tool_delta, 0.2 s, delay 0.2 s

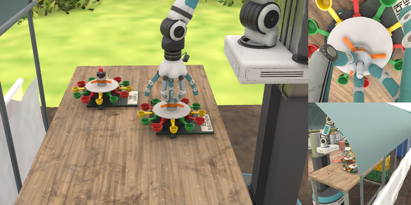R 61 602 1218, 0 100 1, 4 1 -100, 27, tips 0 -19 144, 90 -29 145, 14 19 145, -15 18 145, -89 -29 145. Base. Camera 722, 0 46 89, 100 1 0

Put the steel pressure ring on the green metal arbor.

R500500502500500500485t500509493i506498496m494492494r508491493l493498497 B500500500
